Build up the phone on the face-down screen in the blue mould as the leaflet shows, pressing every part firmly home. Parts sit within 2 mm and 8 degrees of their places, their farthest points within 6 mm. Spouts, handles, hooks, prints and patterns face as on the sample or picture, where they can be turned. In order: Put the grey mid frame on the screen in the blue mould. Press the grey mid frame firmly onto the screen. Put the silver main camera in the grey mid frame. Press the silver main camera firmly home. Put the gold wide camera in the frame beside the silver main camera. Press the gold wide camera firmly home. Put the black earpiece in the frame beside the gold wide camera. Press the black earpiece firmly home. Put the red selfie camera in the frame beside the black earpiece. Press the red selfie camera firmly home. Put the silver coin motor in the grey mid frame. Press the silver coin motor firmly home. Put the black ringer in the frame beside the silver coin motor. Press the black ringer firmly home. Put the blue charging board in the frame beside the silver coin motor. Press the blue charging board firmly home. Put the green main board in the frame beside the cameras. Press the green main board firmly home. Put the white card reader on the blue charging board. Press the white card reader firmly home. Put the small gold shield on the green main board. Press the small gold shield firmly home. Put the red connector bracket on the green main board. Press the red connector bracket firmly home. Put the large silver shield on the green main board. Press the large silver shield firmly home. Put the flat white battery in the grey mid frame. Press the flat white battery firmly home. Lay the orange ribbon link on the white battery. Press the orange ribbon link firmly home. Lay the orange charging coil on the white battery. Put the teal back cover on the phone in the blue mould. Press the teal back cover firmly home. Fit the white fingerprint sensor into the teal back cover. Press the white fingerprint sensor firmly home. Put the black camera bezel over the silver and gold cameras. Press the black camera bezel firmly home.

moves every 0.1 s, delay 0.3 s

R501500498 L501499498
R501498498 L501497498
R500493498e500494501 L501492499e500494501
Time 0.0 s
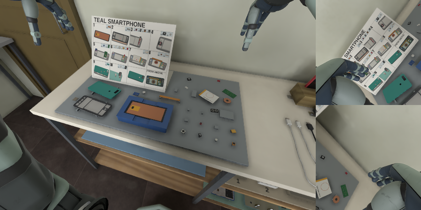C548 R558542347500600499537501593080t513490603i518589604m503590605r489590602e550518261 L435537346500600500462500408081t513510603i518411604m503411605r489410602e453503271 E522548

R500486498e501486501 L500486499e501486502
R501479498e500481501 L500480498e501480502
R501475498e497481503 L501475498e498479501
R501473498e494482504 L501472498e495479500
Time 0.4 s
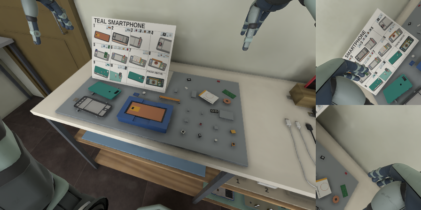C548 R558542347500600499537501593080t513490603i518589604m503590605r489590602e550519261 L435537346500600500462500408081t513510603i518411604m503411605r489410602e452504271 E522548

R500476499e496482503 L500475498e497479501
R500479499e499481502 L500478498e500480501
R501480498e500481501 L501479499e501480501
R502479498e500481502 L502479499e500480501
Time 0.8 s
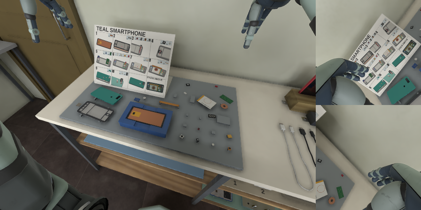C548 R558540347500600499537501593080t513490603i518589604m503590605r489590602e549520262 L435535346500600500462500408081t513510603i518411604m503411605r489410602e451504271 E522548

R501479498e500481501 L501479498e500480501
R500480498e501481501 L500479498e501480502
R500480498e501480501 L500478498e501479502
R501479498e500480502 L501478498e500479501
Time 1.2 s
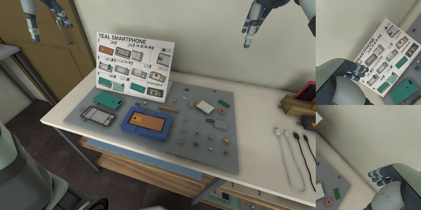C548 R558540347500600499537501593080t513490603i518589604m503590605r489590602e548520262 L435535346500600500462500408081t513510603i518411604m503411605r489410602e451504270 E522548

R501478498e500481502 L501478498e500479501
R501479498e501479501 L501479498e501479502
R501484498e505478499 L501483498e505479503
R501490497e506483499 L501490498e505485502
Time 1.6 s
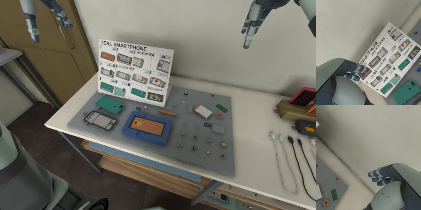C548 R558540347500600499537501593080t513490603i518589604m503590605r489590602e549520262 L435535346500600500462500408081t513510603i518411604m503411605r489410602e451504270 E522548

hold
R501500498 L501499499
hold
hold
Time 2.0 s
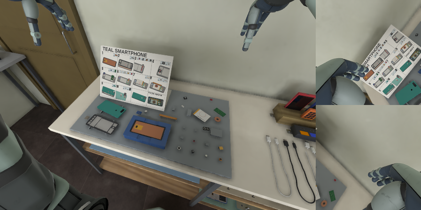C548 R558542347500600499537501593080t513490603i518589604m503590605r489590602e550518261 L435537346500600500462500408081t513510603i518411604m503411605r489410602e453504271 E522548

hold
B500502500
B500511499
B500524499
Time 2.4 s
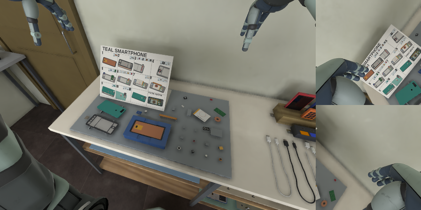C548 R558542347500600499537501593080t513490603i518589604m503590605r489590602e550518261 L435537346500600499462500408081t513510603i518411604m503411605r489410602e453503271 E522548

B501536498
B501545498
B501548498
B500546498
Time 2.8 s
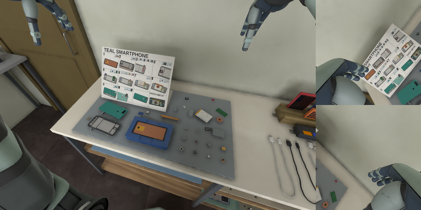C547 R558542347499600499537501593080t513490603i518589604m503590605r489590602e549518262 L435536346500600500462500408081t513510603i518411604m503411605r489410602e452503271 E522548

B500539498
B500528498
B500515499
hold
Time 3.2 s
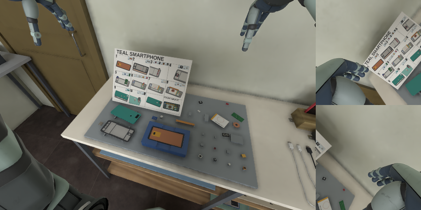C548 R558542347500600499537501593080t513490603i518589604m503590605r489590602e554518260 L435538346501600499462500408081t513510603i518411604m503411605r489410602e456503269 E522548

hold
hold
hold
hold
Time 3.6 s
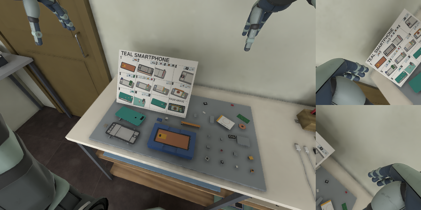C548 R559542346500600499537501593080t513490603i518589604m503590605r489590602e552518261 L436537345500600500462500408081t513510603i518411604m503411605r489410602e454503270 E522548

hold
hold
hold
R503500497 L503500497
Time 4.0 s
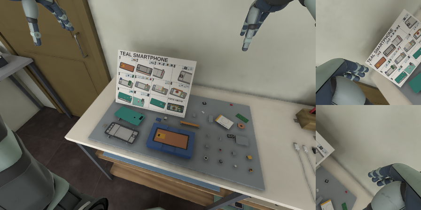C548 R558542347500600499537501593080t513490603i518589604m503590605r489590602e550518261 L435537346500600500462500408081t513510603i518411604m503411605r489410602e453503271 E522548

L505505498
L507513498e511500498
L510523498
L514532498
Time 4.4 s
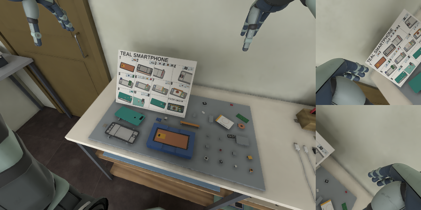C548 R558542347500600499537501593080t513490603i518589604m503590605r489590602e550518261 L435538346500600500462500408081t513510603i518411604m503411605r489410602e453503271 E522548

L516540498
L517545498
L516548498501501500500
L514548498
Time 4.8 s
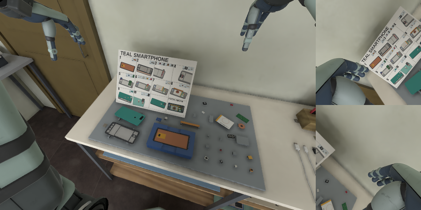C548 R558542347500600499537501593080t513490603i518589604m503590605r489590602e550518261 L440549345500600499462500408081t513510603i518411604m503411605r489410602e462504271 E522548

L512549497
L511549498
L511549498e513513523
L511549499e511515525
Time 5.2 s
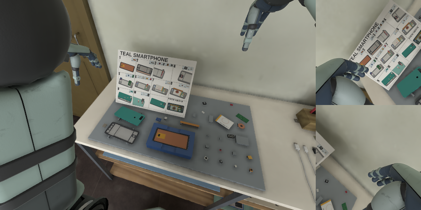C548 R558542347500600499537501593080t513490603i518589604m503590605r489590602e550518261 L446571345500600500461500408081t513510603i518411604m503411605r489410602e473507275 E522548

L510549499e507516527
L508550498e503517529
L506551498e500519531
L506551499501501500500e498522533
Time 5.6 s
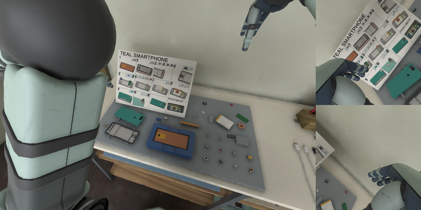C548 R558542347500600499537501593080t513490603i518589604m503590605r489590602e550518261 L451593345500600500461500408081t513510603i518411604m503411605r489410602e478513284 E522548

L506550499e496526534
L505550499
L504550499
L503550499
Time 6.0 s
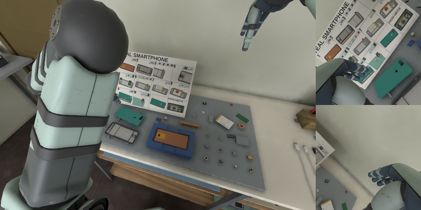C548 R558542347500600499537501593080t513490603i518589604m503590605r489590602e550518261 L454615344500600500460500408081t513510603i518411604m503411605r489410602e478521297 E522548

L502547498
L501541498e496535524
L501531499
L501522498
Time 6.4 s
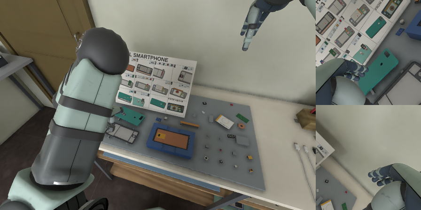C548 R558542347500600499537501593080t513490603i518589604m503590605r489590602e550518261 L455637344501600500460501408081t513510603i518411604m503411605r489410602e475534311 E522548

L501511498
hold
hold
hold
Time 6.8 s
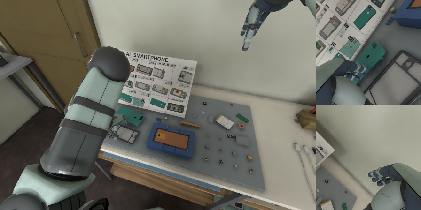C548 R558542347500600499537501593080t513490603i518589604m503590605r489590602e550518261 L455650344501600500461501408081t513510603i518411604m503411605r489410602e473546319 E522548

hold
L500499499
L500498498
hold
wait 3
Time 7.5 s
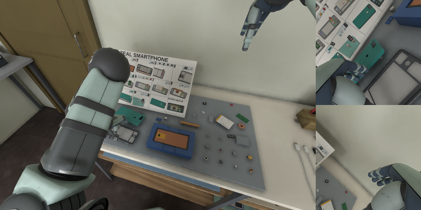C548 R558542347500600499537501593080t513490603i518589604m503590605r489590602e550518261 L455650344501600500460501408081t513510603i518411604m503411605r489410602e473546319 E522548

Li501500500r500507501
Lm501500500r500532497
Li502500500m502500500r501553476
Lr502545460
Lr501522459
hold
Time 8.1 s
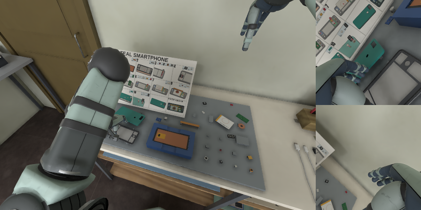C548 R558542347500600499537501593080t513490603i518589604m503590605r489590602e550518261 L455650344501600500460501408081t513510603i518411604m504411605r489422603e472546319 E522548

Lr501500492
Lr500500497
L501502497500501501500
L502506495
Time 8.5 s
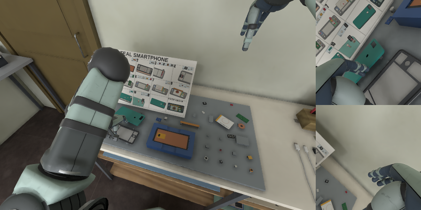C548 R558542347500600499537501593080t513490603i518589604m503590605r489590602e550518261 L455650344501600500460501408081t513511603i520411604m505411605r491466559e473546319 E522548

L502508495
L501508497
L500507498
L500505499
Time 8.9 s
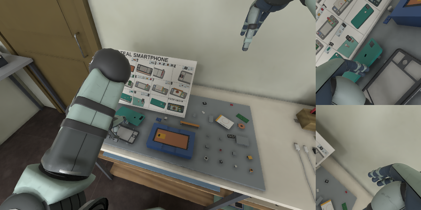C548 R558542347500600499537501593080t513490603i518589604m503590605r489590602e550518261 L456651343500600500460500409081t513511603i520411604m505411605r491466556e473547320 E522548

L500503499
hold
hold
hold
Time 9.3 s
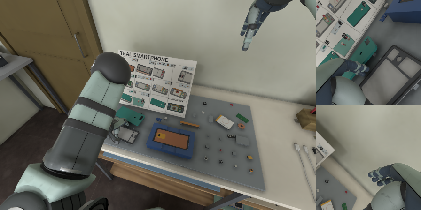C548 R558542347500600499537501593080t513490603i518589604m503590605r489590602e550518261 L456654343500600500460500409081t513511603i520411604m505411605r491466556e472550321 E522548

Lt500497501i500506501m500503500
Lt500495501i500507501m500505500
Lm500505500
Lt500496500m500505500
Lt500492501i500503500
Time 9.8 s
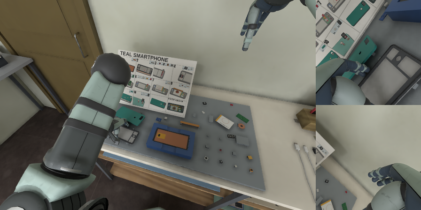C548 R558542347500600499537501593080t513490603i518589604m503590605r489590602e550518261 L456655343500600500460500408081t513509604i520415605m505412605r491466556e472551321 E522548

Lt501474501i499513501m500511500r500500498
Lt502460498i499521501m500518499
Lt501469500i499516502m500514500r500500497
Lt501480501i499511501m500508500
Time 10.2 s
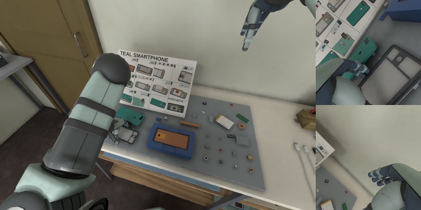C548 R558542347500600499537501593080t513490603i518589604m503590605r489590602e550518261 L456655343500600500460500408073t513503604i520418605m505418605r491466556e472551321 E522548

Lt500487501i500508501m500505500r500500498
Lt501484501i500510501m500507500r500500498
Lr500500498
Lt501484501i499510501r500500498
R502503495500498500500 L501497498t501486501i499509501m499506500r500499498
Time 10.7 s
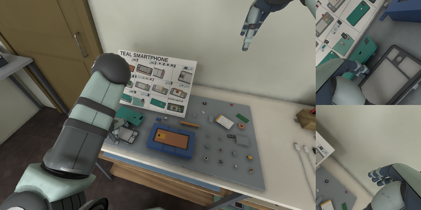C548 R558542347500600499537501593080t513490603i518589604m503590605r489590602e550518261 L456655343500600500460500408071t513502605i520419605m505418605r491466552e472551321 E522548

R504508490500495500500 L501494498r500499498
R508517484500491500500 L503490498500504500500t500487501i499508501m500505500r500499498
R510526479500487500500 L506487497500510500500t500489501i500507501m500504500
R510533477501483501500 L511486497500517500500t500491501i500506501r500499499
R508540477501479501500 L516488496500523500500m500503500r500499499e499494498
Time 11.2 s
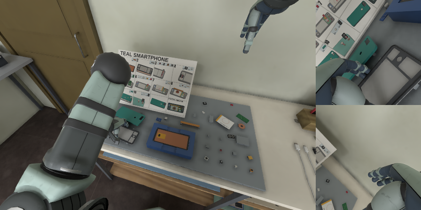C548 R559544345500600498534501594080t513490603i518589604m503590605r489590602e555516258 L456654342500600500460500408071t513502605i520419605m505418605r491466549e473550320 E522548

R507543478500477500500 L520490496500527500500t500492501r500499499e497493498
R506543480500476500500 L523492495500530500500i499505501m500502500e493489497
R505542482500475500500 L524493495500532500500e495491497
R505542483500476500500 L522494495500533500500m500503500e495493498
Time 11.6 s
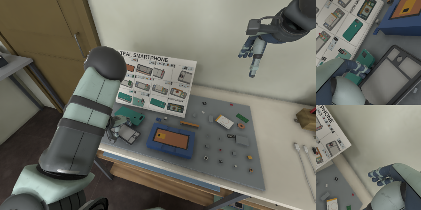C548 R562557337500600500510500599080t513490603i518589604m503590605r489590602e580516248 L460649342500600500440500420072t513503605i520419605m505418605r491464547e470546320 E522548

R506541485499477501500 L522495495500532500500t501489502i500507501m500504501e498496498
R505541486499476501500 L521496495500531500500t501488502i500508501m500505501e499498499
R505541488500476500500 L521497496500532500500t501486501i500509501m500506500e500498499
R504541489500476500500 L520497496500532500500t501478501i499512501m500510500e504503500
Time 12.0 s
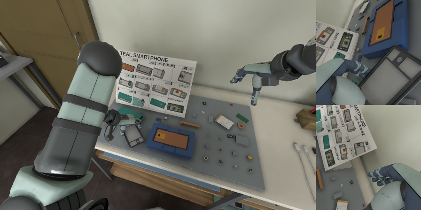C548 R565576329500600500474500597080t513490603i518589604m503590605r489590602e598526242 L470646340500600500410500457072t513503605i519418606m505418605r491464547e468542319 E522548

R503542490500477500500 L520497495500532500500t501466499i499518501m500515499
R503543491500477500500 L520498495499532500500t501468499e507505501
R503545491500476500500 L521498495499532500500t501471499i499517501m500513499e506506502
R502547493500476499500 L520498496500531500500t501473499i499516500
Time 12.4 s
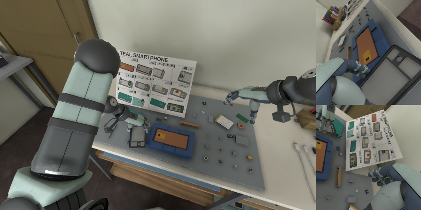C548 R567594324500600499442500581080t513490603i518589604m503590605r489590602e607536241 L479644339500600501400500503071t513502605i520419606m505419606r491464547e468541318 E522548

R501547494501477499500 L520499495500531500500t501474500i499515501m499512500e511510501
R501545496501480500500 L520499495500532499500t501476501i499512501m499510500e508510502
R501538497500484500500 L520499496500532500500t501482501i499509501m500506500e511512502
R500527498500489500500 L520500495500532500500t500486501i500508501m500505500e512513501
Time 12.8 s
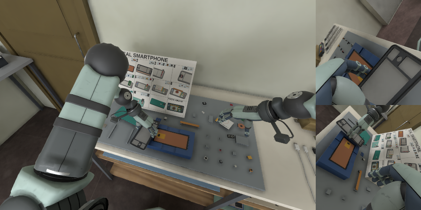C548 R568613321500600499417501556080t513490603i518589604m503590605r489590602e610545245 L488644337500600500413500549070t513502605i520420606m506419606r491464547e473544318 E522548

R499517498500493500500 L521500495500532500500e510513501
R499507498 L522500495500532500500t500487501
L523500495501532500500i499508501m500505500
R500499499 L523501494500531500500t501488501i499507501m500504500e514518499
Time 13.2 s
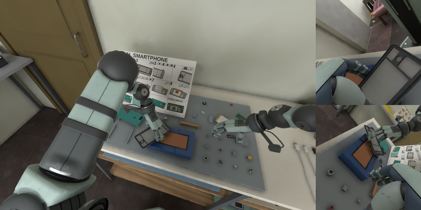C548 R569630320500600499406500534080t513490603i518589604m503590605r489590602e609551252 L497644335501600500445501584071t513503605i520419605m505419606r491464547e478548318 E522548

L524502494500530500500t501490501m500503500e512519500
L522503495500528500500t501491501i500506501
L519505495500524500500t500492501i500505501m500503500
L514506496500518500500t500493501m500502500
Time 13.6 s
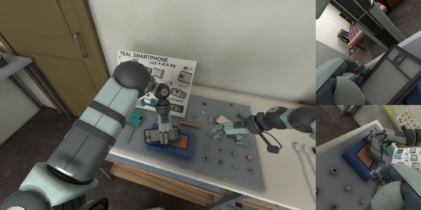C548 R568632320500600499405500531080t513490603i518589604m503590605r489590602e609552253 L506644334501600500485500599071t513503605i520419605m505419606r491464547e484554317 E522548

L508505497501511500500
L502503498501505499500t500492501
Lt500490501i500507500m500504500
L498499499500500500500
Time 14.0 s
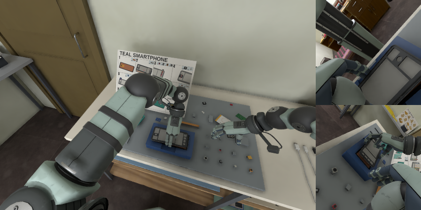C548 R568632320500600499405500532080t513490603i518589604m503590605r489590602e609552253 L516646332501600499526500597072t513503605i520419606m505418606r491464547e490562316 E522548

L498499499
Lt500492501i499505501m500502500
Lt500494501i499504501m500501500r500500501
Lt500496501i499503501
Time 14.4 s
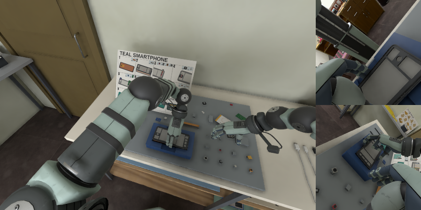C548 R569632320500600499405500532080t513490603i518589604m503590605r489590602e609552253 L517647332501600500531500595072t513503605i520419605m505418605r491464547e491563316 E522548

R498499498 L497499498t500497501m500501500r500501502
Lm499500500r500501503
R498498499 Lt501493501i500504501m500501500
Lt501488501i500507501m500504500
